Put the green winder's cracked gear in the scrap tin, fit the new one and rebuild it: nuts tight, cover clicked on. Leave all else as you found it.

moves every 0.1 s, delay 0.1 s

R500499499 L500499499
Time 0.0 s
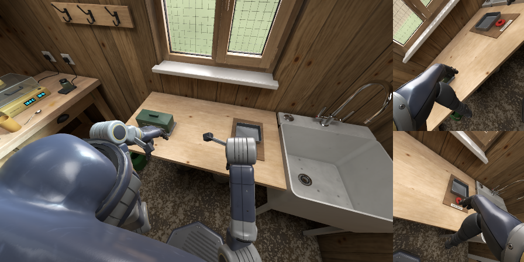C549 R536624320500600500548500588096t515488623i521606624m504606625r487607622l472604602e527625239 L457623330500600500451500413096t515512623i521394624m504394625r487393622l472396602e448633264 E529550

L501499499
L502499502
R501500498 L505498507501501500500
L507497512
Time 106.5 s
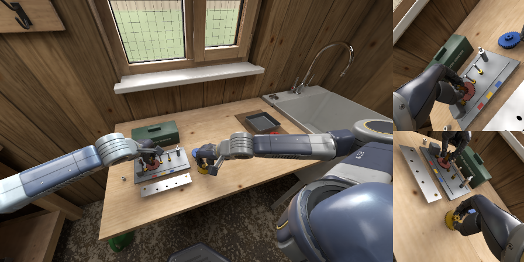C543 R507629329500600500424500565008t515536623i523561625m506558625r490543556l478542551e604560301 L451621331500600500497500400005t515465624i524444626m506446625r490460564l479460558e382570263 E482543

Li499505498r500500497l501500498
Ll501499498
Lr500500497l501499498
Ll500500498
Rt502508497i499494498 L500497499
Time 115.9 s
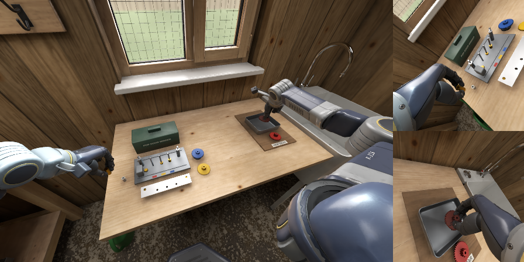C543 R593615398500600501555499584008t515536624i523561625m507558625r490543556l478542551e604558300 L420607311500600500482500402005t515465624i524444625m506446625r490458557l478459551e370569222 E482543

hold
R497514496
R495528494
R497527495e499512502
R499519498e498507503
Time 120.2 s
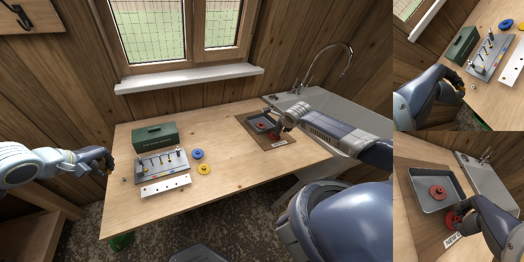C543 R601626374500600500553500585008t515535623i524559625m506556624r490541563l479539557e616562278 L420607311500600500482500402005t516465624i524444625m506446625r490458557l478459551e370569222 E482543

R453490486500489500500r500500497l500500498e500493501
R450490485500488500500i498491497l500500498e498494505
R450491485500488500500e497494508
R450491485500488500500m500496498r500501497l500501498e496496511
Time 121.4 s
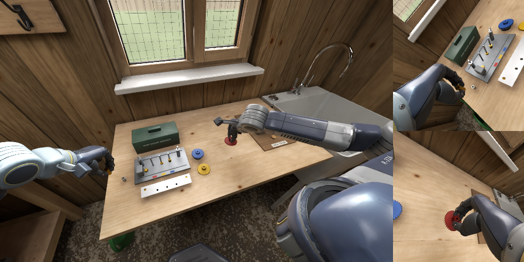C543 R539615357500600500505500600008t515535624i524559625m506555625r490542556l478542551e608555295 L421607311500600500482500402005t516465624i524444625m506446625r490458557l478459551e370570222 E482543

R450491485500488501500e473496530
R451490485500488501500e471497529 Lt500493498
R451491485500488500500e469496529
R451491485500488500500e464496528
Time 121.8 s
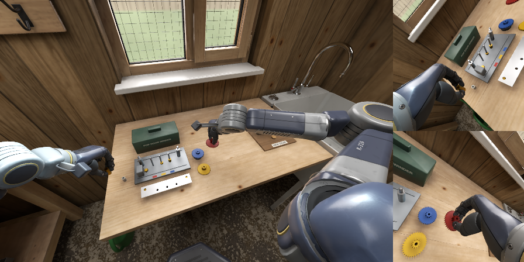C543 R514610349500600500485500599008t515535624i524559625m506555625r490542556l478542551e596553309 L421607311500600500482500402005t516465624i524444625m506446625r490458557l478459551e370569222 E482543

R450490485500488501500e464495525
R451491485500488501500e461495522
R451491485500489500500
R451490485500489500500
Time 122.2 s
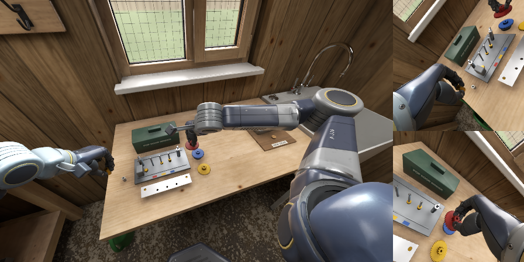C543 R492606343500600500466500594008t515535624i524559625m506555625r490542556l478542551e580550320 L421607311500600500483500402005t515465624i524444625m506446625r490458557l478459551e370569222 E482543

R451491485500488501500e459498515
R451491485500488501500e458495511
R452492485500488500500
R455499486500488500500
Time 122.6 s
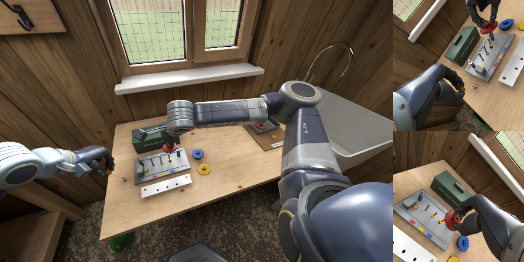C543 R469603337500600500450500587008t515535624i524559625m506555625r490542556l478542551e561549327 L421607311500600500482500402005t515465624i524444625m506446625r490458557l478459551e370569222 E482543

R460507488500489501500
R475517492500494501500e478511503
R490523496e488508501
R499515498t500512496m500497499r500501500e497508501
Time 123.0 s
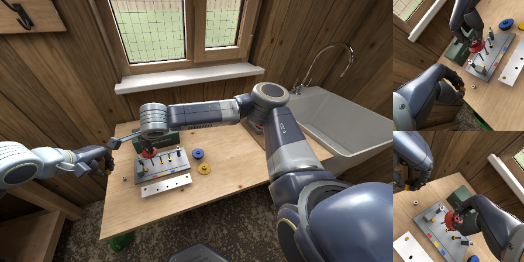C543 R452606332500600499438501578008t515535624i524559625m506555625r490542556l478542551e546552329 L421607311500600500482500402005t515465624i524444625m506446625r490458557l478459551e371569222 E482543

R501504499e501505501
hold
hold
hold
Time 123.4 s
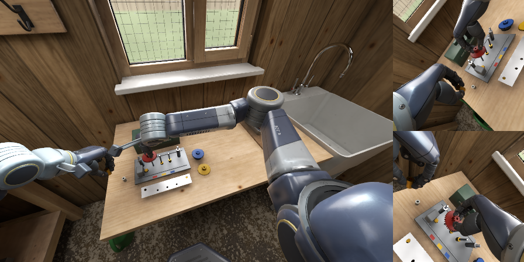C543 R451610331500600500438500578008t514535624i523559625m506556625r490543556l478542551e545554330 L421607311500600500482500402005t515465624i524444625m506446625r490458557l478459551e370570222 E482543

hold
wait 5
R502500500
hold
hold
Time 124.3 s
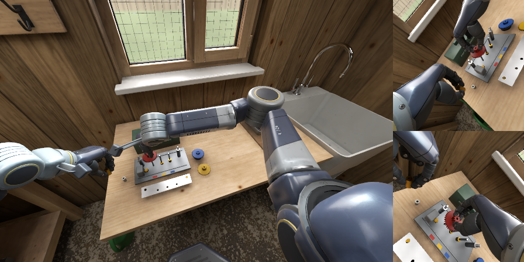C543 R452611332500600500438500579008t514535624i523559625m506556625r490543556l478542551e545554330 L421607311500600500482500402005t515465624i524444625m506446625r490458557l478459551e371570222 E482543

R502499499
hold
R501499499501500500500
R501501498504500500500
R502503497506500500500
R502504498
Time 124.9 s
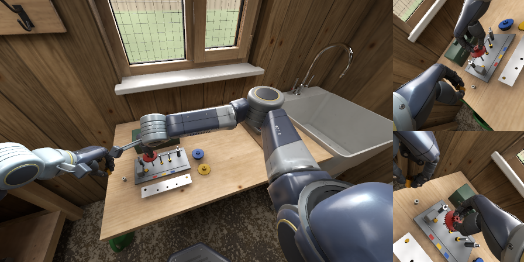C543 R452611332500600502438498578008t514535624i523559625m506556625r490543556l478542551e545554329 L421607311500600500482500402005t515465624i524444625m506446625r490458557l478459551e371570222 E482543

R501504499t502512496m500496498 Lt502494499
R501505499
R501505499
R501505499
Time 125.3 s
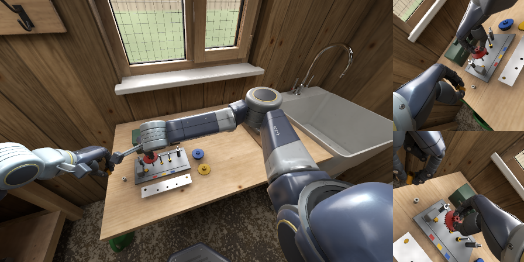C543 R452613331500600505438496578008t514535624i524559625m506556625r490543556l478542551e544555330 L421607311500600500482500402005t515466624i524445625m506446625r490458557l478459551e371570222 E482543

R501505499
R502505499
R502505499
R501505499
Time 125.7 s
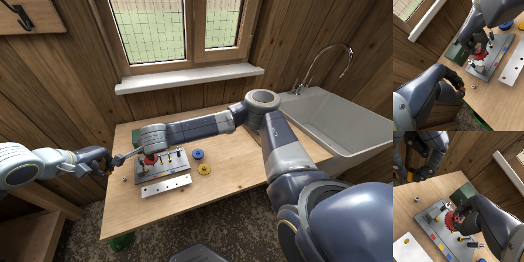C543 R452615331500600505438496578008t514535624i524559625m506556625r490543556l478542551e544557330 L421607311500600500482500402005t516466625i524445625m506446625r490458557l478459551e371570222 E482543

R501505499e499500500
R501505499
R501504499
R502505500
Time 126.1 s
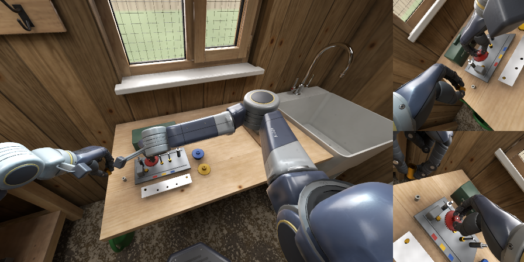C543 R452618331500600505438496578008t514535624i524559625m506556625r490543556l478542551e544557330 L421607311500600500482500402005t516466625i524445625m506446625r490458557l478459551e371570222 E482543

R502505500
R501505499
R501505499
R501505499
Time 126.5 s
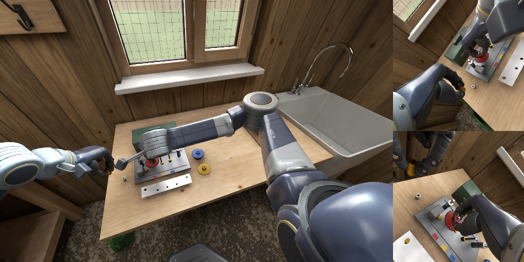C543 R452620331500600505438496578008t514535624i524559625m506556625r490543556l478542551e544559330 L421607311500600500482500402005t516466625i524445625m506446625r490458557l478459551e371570222 E482543

R501505499
R501505499
R501505499 Lt501493498m500501500
R502505499
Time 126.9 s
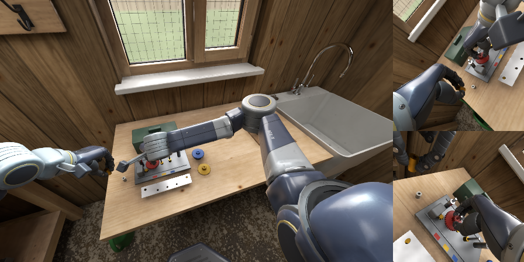C543 R452623331500600505438496578008t514535624i524559625m506556625r490543556l478542551e544561330 L421607311500600500482500402005t516466625i524445625m506446625r490458557l478459551e371570222 E482543

R502505499
R501505499
R501505499
R501504499
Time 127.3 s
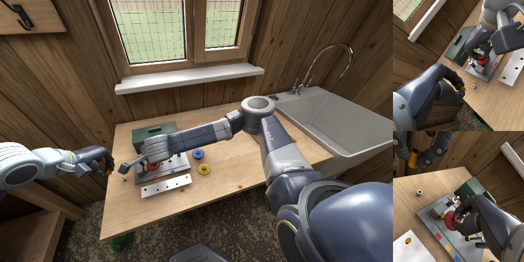C543 R452625331500600505438496578008t514535624i524559625m506556625r490543556l478542551e544562330 L421607311500600500482500402005t515465625i524445625m507446626r490458557l478459551e371570222 E482543

R501502499e499500500
Re499499500
hold
hold
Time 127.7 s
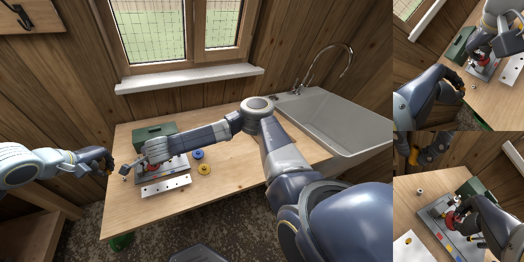C543 R452627331500600505438496578008t514535624i524559625m506556625r490543556l478542551e543562330 L421607311500600500482500402005t515465625i524445625m507446626r490458557l478459551e371569222 E482543

R502500500t502509498i499492498m500497499
Rt501503499i500497499m500499499
Rt500499500i500501500m500501500
R501497499t500498500i499502500m500502500
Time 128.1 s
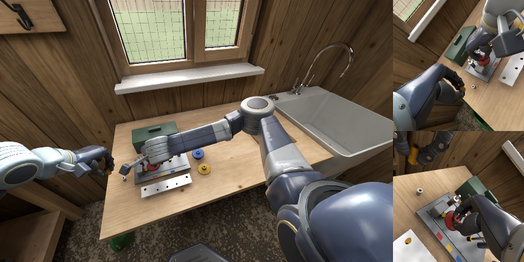C543 R452627331500600505438496578008t514535624i524559626m506556625r490543556l478542551e544562330 L421607311500600500482500402005t515465625i524445625m507446626r490458557l478459551e371569222 E482543

R501483499t500497500i499503500m500503500
R501469499t500496500i500504500m500504500e503482500
R502461499t500492500i500508499m500512500r500500503l500500503e503476499
R506461499500499500500m500510500r500499504l500499503e510478499 L503499500
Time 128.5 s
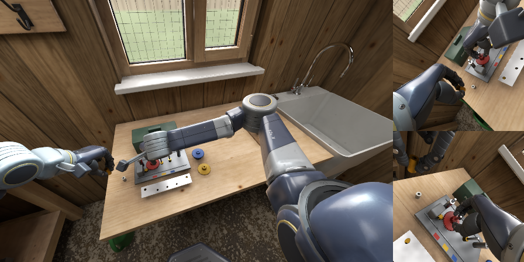C543 R452620331500600505438496578015t514531624i523563626m506560625r490543556l478542551e544558330 L421607311500600500482500402005t515465625i524445625m507446626r490458557l478459551e371569222 E482543

R524474499500497500500t501495500i500504500m500507500r500498507l501498506e529487498 L515500508500498500500
R543490498499496500500r500499504l500499504e547494495 L528500518500496500500
R552500499498495500500r500501504l500500503e558502491 L538500525500495501500
R553505499498494500500r500500502l500500502e558503485 L542500527500495501500
